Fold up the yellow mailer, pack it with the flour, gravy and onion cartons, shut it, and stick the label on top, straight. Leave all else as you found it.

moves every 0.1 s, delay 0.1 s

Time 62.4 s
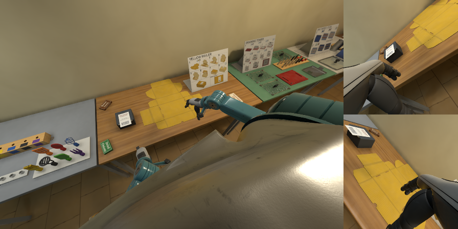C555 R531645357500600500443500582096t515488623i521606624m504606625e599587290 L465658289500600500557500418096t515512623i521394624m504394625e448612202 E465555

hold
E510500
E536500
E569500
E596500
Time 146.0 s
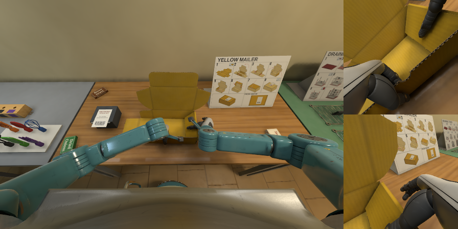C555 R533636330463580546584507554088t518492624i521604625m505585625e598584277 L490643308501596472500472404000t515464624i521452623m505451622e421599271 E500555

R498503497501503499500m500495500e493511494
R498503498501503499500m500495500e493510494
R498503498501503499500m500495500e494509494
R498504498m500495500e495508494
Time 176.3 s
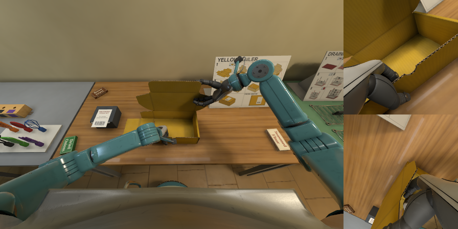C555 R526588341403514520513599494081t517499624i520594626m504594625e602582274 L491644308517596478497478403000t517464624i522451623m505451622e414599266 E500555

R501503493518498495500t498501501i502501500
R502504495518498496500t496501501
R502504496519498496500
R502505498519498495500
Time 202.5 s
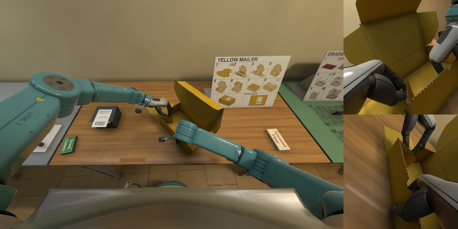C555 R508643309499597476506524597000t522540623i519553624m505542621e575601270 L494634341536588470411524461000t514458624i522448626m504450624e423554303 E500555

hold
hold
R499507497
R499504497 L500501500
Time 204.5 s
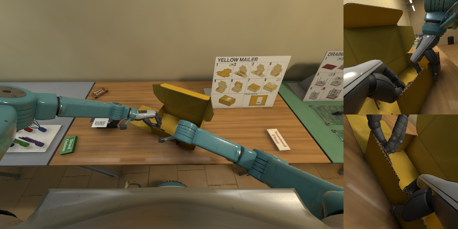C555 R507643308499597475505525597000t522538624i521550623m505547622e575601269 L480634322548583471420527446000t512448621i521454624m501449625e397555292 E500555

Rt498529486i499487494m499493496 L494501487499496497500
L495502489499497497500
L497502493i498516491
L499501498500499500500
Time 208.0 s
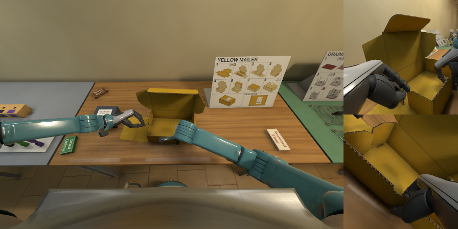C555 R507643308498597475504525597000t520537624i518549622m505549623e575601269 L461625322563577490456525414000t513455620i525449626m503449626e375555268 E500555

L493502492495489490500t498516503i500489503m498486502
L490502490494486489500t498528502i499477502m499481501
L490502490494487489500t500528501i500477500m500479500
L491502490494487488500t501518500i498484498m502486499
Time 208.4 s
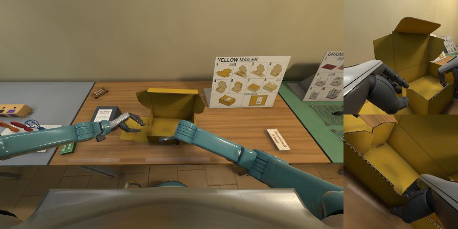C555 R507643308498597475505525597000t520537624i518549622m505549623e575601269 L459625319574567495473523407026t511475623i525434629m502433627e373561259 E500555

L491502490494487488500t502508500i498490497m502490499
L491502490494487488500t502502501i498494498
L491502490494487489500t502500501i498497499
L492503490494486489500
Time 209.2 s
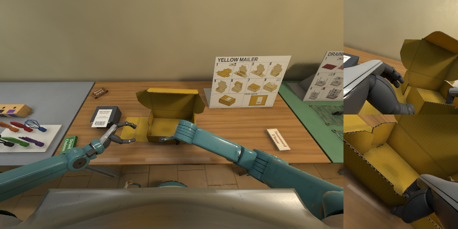C555 R507643308498597475504525597000t519537624i518549622m505549623e575601269 L451625310590538520519507402051t514486624i522420626m504420626e372572233 E500555

L495503489494485491500
L496504488493485492500
L498504488493484492500t501500500
L499505488494484493500
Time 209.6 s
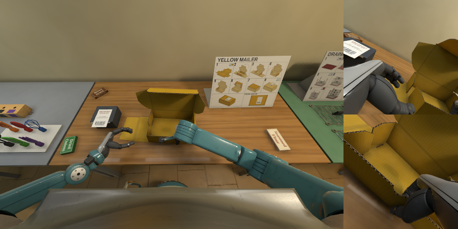C555 R507643308498597475504525597000t519537624i518549622m505549623e575601269 L449626305588530537540494409049t515486624i522421625m504421625e375575222 E500555

R502507500 L500505488494484495500
R502501502497501499500 L502505488493483496500
R502494504494501499500 L503506488492483496500
R502487505492501500500 L503506488492483497500
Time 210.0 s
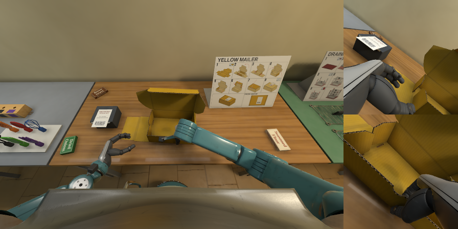C555 R507642308499596471505529596000t520538624i518550623m505550624e574600270 L449628300579529555560482422050t515486624i522421625m504421625e379579214 E500555

R500483505491500500500t500529486i502486493m500491495e495492514 L503506488493484497500
R500483506491500500500 L503506488493484497500
R500483507491501501500 L504509489493484497500
R500484507491501501500 L504517494494485498500
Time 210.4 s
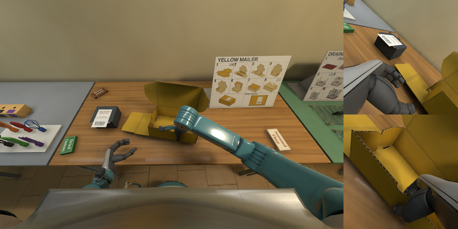C555 R508636310498592461505539592000t520538624i518550623m506550624e572598274 L450631296567532567574473439050t515486624i522421625m504421625e384583209 E500555

R500485506491500500500 L504523501495488498500
R500490504 L506518512497493499500
R500496501498500500500 L509509520
L511503524
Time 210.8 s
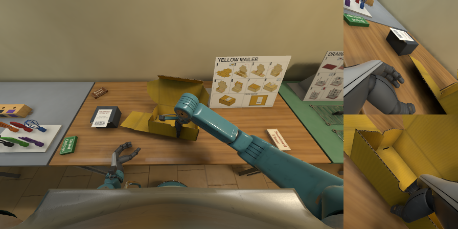C555 R508630311498588452505548588000t520539624i518550623m506550624e569595279 L452639300557534575582468452050t515486624i522421625m504421625e396594207 E500555

L511502525
L511502525
R500502500t499527487i501484492m499490495 L510502523500501501500
R500507498504500500500 L506501514502505504500
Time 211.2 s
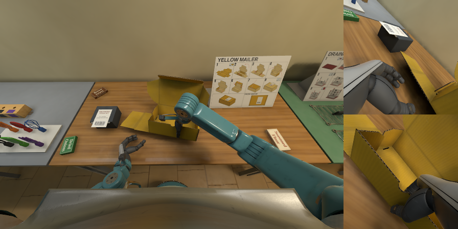C555 R507631311498588452505548588000t520539624i519550623m506550624e569595278 L457639310557535574582468452050t515486624i522421625m504421625e401600215 E500555

R500513495507500499500 L502500505505509508500
R500517493508500499500 L500499500507511510500
R500518494509500500500 L500499499507511510500
R500517494509500500500 L500499499506511510500
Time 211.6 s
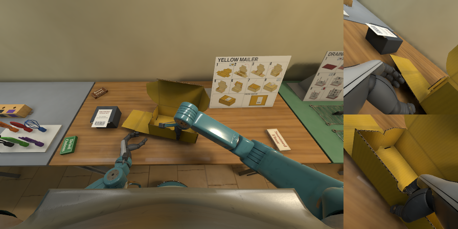C555 R508636310498592461505539592000t521538624i521550623m507549624e571597275 L458639312562536569578481440050t515486624i521421625m504421625e398599217 E500555

R500517493508500499500 L500499499506510510500
R500518494507500499500 L500499499507510510500
R500517495506500500500 L500499500507511510500
R500511497 L500498501507512510500
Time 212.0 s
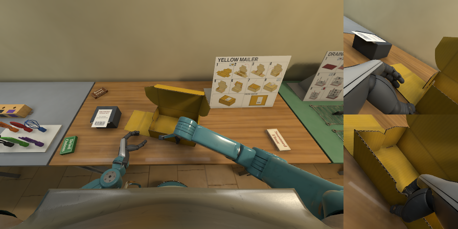C555 R507643308499596473505527596000t521538624i521550623m507549624e574600270 L458639311567540563569499428050t515486624i521421625m504421625e394596218 E500555

Rt498530486i499487493m498493496 L499498502508513510500
L498498503508514509500
L499498502508514508500
L500498502508514509500
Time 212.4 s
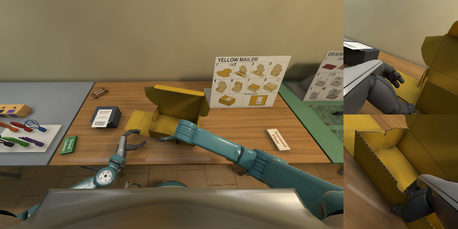C555 R507643308498597475505525597000t520538624i518550623m504548623e575601269 L458638311573543553550519416050t515486624i522421625m504421625e388592222 E500555

L500498502507514509500
L499497503507513509500
L499497503508513509500
L500497503508514509500
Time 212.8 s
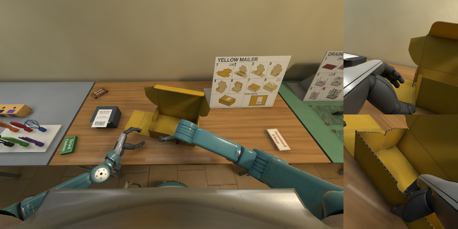C555 R507643308498597475505525597000t520538624i518550623m503548623e575601269 L458637312576547544532532411050t515486624i521421625m504421625e385589226 E500555

L500497503508514509500
L499497502508514508500
L500497502507514508500
L500497503507514509500
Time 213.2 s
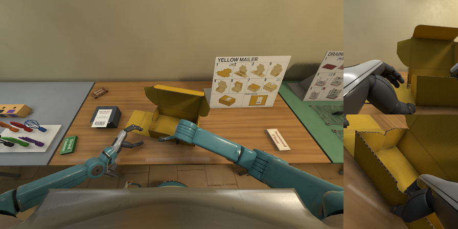C555 R507643308498597475505525597000t520538624i518550623m503548623e575601269 L458636312578554533505547412050t515486624i522421625m504421625e379583235 E500555

L501496504508514509500
L502495504509513509500
L503493505509513508500
L504492507509514508500
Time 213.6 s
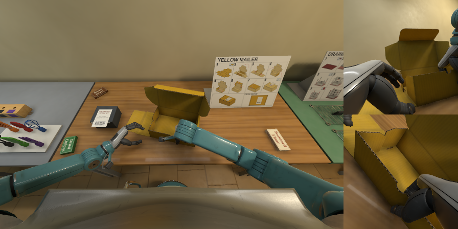C555 R507643308498597475505525597000t520538624i518550623m503548623e575601269 L459634313576560525482557420050t515486624i522421625m504421625e377578243 E500555

L505491508509514508500
L506490508509513508500
L506490508509513508500
L506490508510513508500
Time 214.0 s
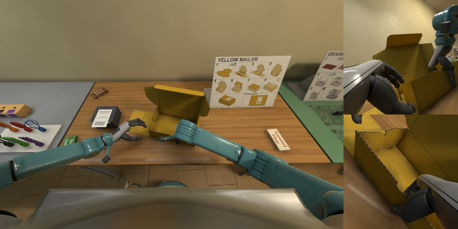C555 R507643308498597475505525597000t520538624i518550623m503548623e575601269 L461631316573565520462563432050t515486624i522421625m504421625e376575250 E500555

L506491508509512507500
L504495505505508505500
L501498502
hold
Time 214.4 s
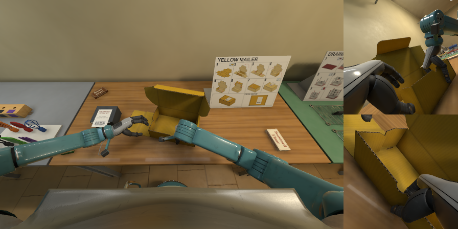C555 R507643308498597475505525597000t520538624i518550623m503548623e575601269 L462628318570570517448565445050t515486624i522421625m504421625e376570257 E500555

hold
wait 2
L484498487499499498500
L470497475498497497500
L472498477495493495500
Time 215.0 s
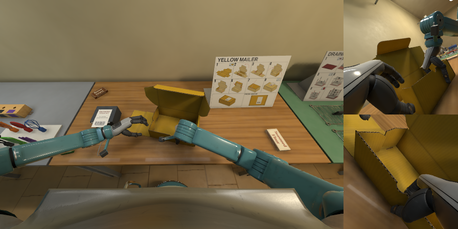C555 R507643308498597475505525597000t520538624i518550623m503548623e574601269 L460628316570569516449565444050t515486624i522421625m504421625e375569255 E500555

L484500486492489492500
L492502494491487490500
L495503496491487490500
L496502497491487490500
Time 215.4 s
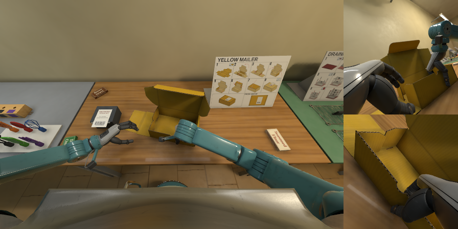C555 R507643308498597475505525597000t520539624i518550623m503548623e575601269 L452627309575562521467563430050t515486624i522421625m504421625e371567244 E500555

L496502497490487490500
L496503497490487490500
L496502496491487490500e500503492
L497502496491487490500
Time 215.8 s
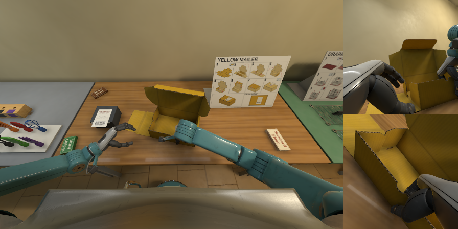C555 R507643308498597475505525597000t520539624i518550623m503548623e575601269 L450628308579554528491555417050t515486624i522421625m504421625e371569240 E500555

L496503496491487490500
L497503496491487490500
L497502497491487491500
L497502497491487491500
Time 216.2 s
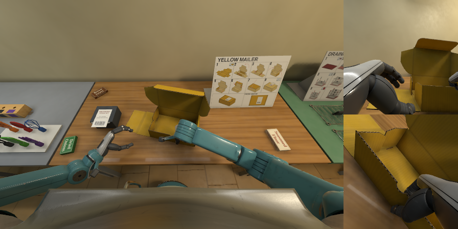C555 R507643308498597475505525597000t520539624i518550623m503548623e575601269 L449628306581548535512545412050t515486624i522421625m504421625e371570237 E500555

L496502497491487490500
L496502496491487490500
L497502496490487490500
L497502496490487490500
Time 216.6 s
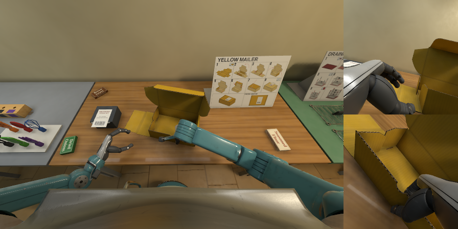C555 R507643308498597475505525597000t520539624i518550623m503548623e575601269 L447629304579541546537528411050t515486624i522421625m504421625e372572233 E500555

R502507498 L497502497491487491500
R502502499498501499500 L498502496491487491500
R502495500496501499500 L500502495491487490500
R502490503494500500500e498494510 L502503493491487490500
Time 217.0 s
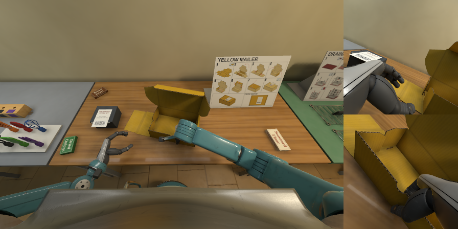C555 R507643308498596473506527596000t520539624i518551623m503549624e574600270 L446629303575537555556509418050t515486624i522421625m504421625e373574230 E500555

R500485506493500500500 L504504492491487491500
R500485507492500500500 L505505491490487491500
R500485506492500501500 L506505490491488490500
R501485506492500501500 L508506490491488490500
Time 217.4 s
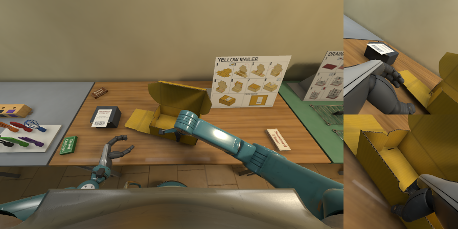C555 R507638309498594465505535594000t520540623i518551623m503549624e573598274 L447630300569535563570492429050t515486624i522421625m504421625e375578228 E500555

R501485506492501500500t499527486i502484492m502492495 L509507491491487490500
R500485506492501500500 L508514494491488491500
R500486506493500500500 L507520498493490493500e515518499
R501492504495500500500 L505515500496495496500
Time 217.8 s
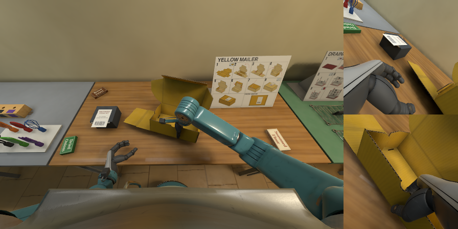C555 R508631311497589455505545589000t520540623i518551623m505549624e570596278 L450634297562534571579472445050t515486624i522421625m504421625e380584224 E500555

R500497501 L502506501
hold
hold
Rt499526487m499490494
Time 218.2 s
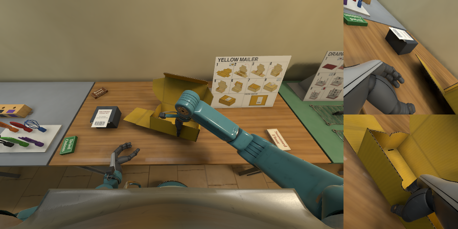C555 R508629312497587451505549587000t520540623i519552623m506550624e569595279 L451638297560534572580468449050t515486624i522421625m504421625e383587225 E500555

hold
L499500500
Ri501483492m502492496
hold
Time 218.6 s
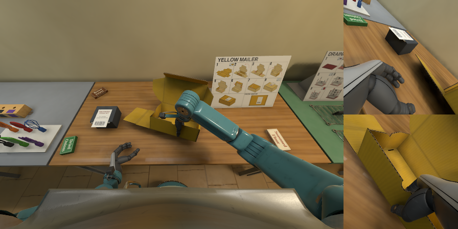C555 R508629312497587451505549587000t520540623i519552623m502549623e569595279 L451638297560534572580468449050t515486624i522421625m504421625e383587225 E500555

hold
R500500500500496500500
R500500501500492500500
R499500501500490500500
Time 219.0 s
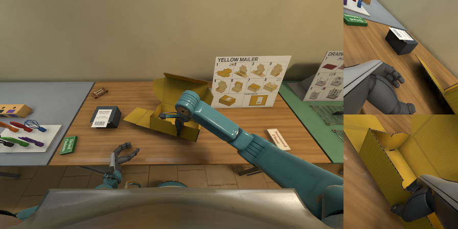C555 R508629312500587451500549587000t521540623i519552624m502548624e570594280 L451638297560534572580468449050t515486624i522421625m504421625e383587225 E500555

R498500500500488500500
R499500500500488499500
R499500500500490499500
R499500500500493500500
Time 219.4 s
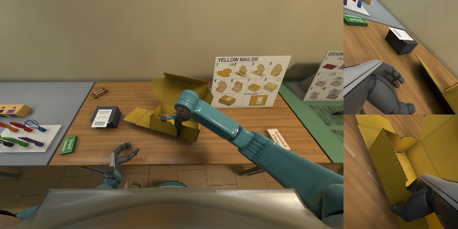C555 R508629312507587452488549586000t521540623i519552624m503546623e570593281 L451638297560534572580468449050t515486624i522421625m504421625e383587225 E500555

R500500500500496501500i500482491
R500500500
R500500499499499500500
Rt496526487i499481490m502497497
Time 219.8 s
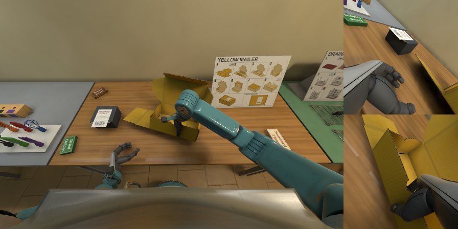C555 R507629312509587452483549585000t523540623i520552624m503545622e570593281 L450638297560534572580468449050t515486624i522421625m504421625e383587225 E500555

R500500500
L499500502
L497500514500506500500
L495500528500513500500
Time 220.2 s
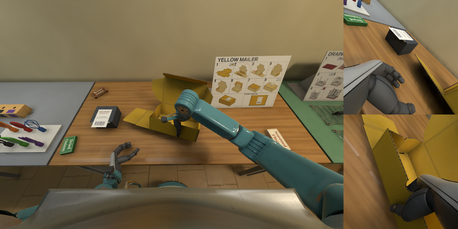C555 R508629312509587452483549585000t523540623i521552624m505546622e570593282 L450638298561534572579468448050t515486624i522421625m504421625e383587225 E500555

Rt495526488m499497499 L496500534500514500500
L500500532500511500500
L507501528500507500500
L512501525
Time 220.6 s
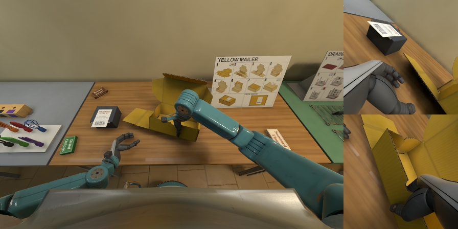C555 R508629312509587452483549585000t522540623i521552624m504546622e570593281 L451638312573534559568468434050t515486624i522421625m504421625e379583234 E500555

L515501523
L516502523
L516502523
R500501500 L515501521500500501500
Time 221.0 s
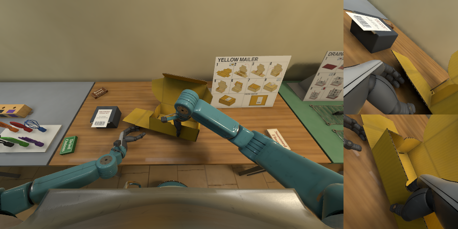C555 R508629312509587452483549585000t522540624i521552624m504546622e570593282 L457639321573534559568468434050t515486624i522421625m504421625e384588239 E500555

R499505498503500499500 L509501512503504504500
R499510495505500498500 L503500504507508507500
R498514492507500498500t494526487i499480489m501497498 L499499500508511508500
R498517491508500498500 L500499499509511508500
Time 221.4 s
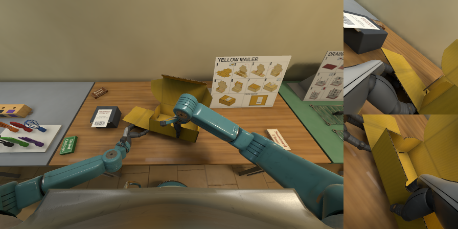C555 R507632311511589456484545588000t522540624i521552624m504546622e571594280 L460639325575536555565477427050t515486624i521421625m504421625e387590243 E500555

R498519492509499497500 L500499499509511509500
R498520493509499497500 L500499499509511509500
R498518494507500498500 L500499500509511509500i499500501
R499517495505500498500m500498499 L500499500508510508500
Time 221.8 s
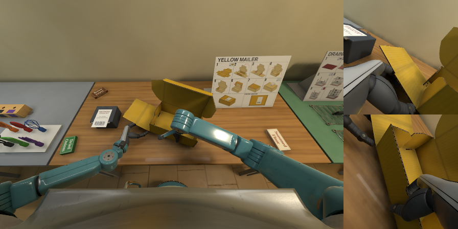C555 R506640309514594470485532594000t522540623i519552624m505546622e572597275 L460639325579539547552497415050t515486624i521421625m504421625e385588243 E500555

R500515497i500481490 L500499500505506505500
R501513498500500499500
Rt493526487i500480489 Li501500500
R501508498
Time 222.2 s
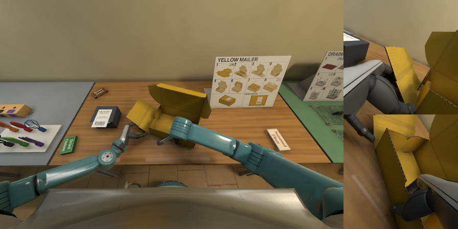C555 R506643309515595473485529595000t522539624i520551623m505545622e572598274 L460639325580541544547503412050t515486624i520420626m504421625e384588243 E500555

Rt497528486i500485493m500497498
Li501500499
R502508498 L500499501501501501500i502501499
R502509498 L500498502504506504500
R502510499 L500497502508511508500
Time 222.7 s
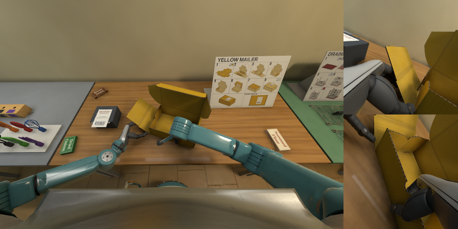C555 R506643308515595473485529595000t522540623i518551623m504545621e571598274 L460639325580541543546504411050t515486624i521420625m504421625e384588243 E500555

L500497503509513509500
R502510498 L500497503509513510500
L501497503510513510500
L501497503510513510500
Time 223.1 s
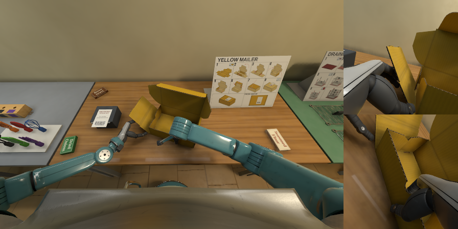C555 R506643309515595473485529595000t522540623i518551623m504545621e571598274 L460638325581548533525524406049t515486624i522422625m504421625e382585245 E500555

L501497503509514510500
L501497503509514510500i500498501
L501497503510513509500
L501497503510513509500
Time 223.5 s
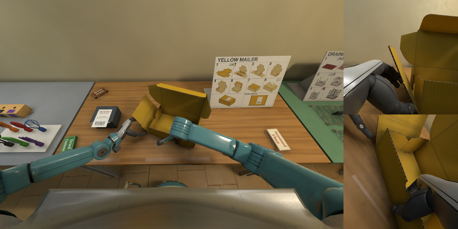C555 R506643309515595473485529595000t522540623i518551623m504545621e572598274 L460637326579556525502539408050t515486624i521421626m504421625e381581251 E500555

L501497503509514510500
L501497503509514510500
L502497502509513510500
L502496502510513510500i501498500
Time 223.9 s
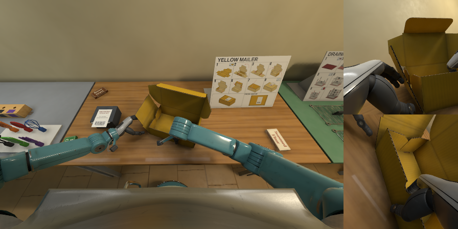C555 R506643309515595473485529595000t522540623i518551623m504545621e572598274 L460636326575563519481549415050t515486624i521421626m504421625e380577256 E500555

L503495503511514509500
L505493504511514507500
L507492505511514506500
L508491506512513506500
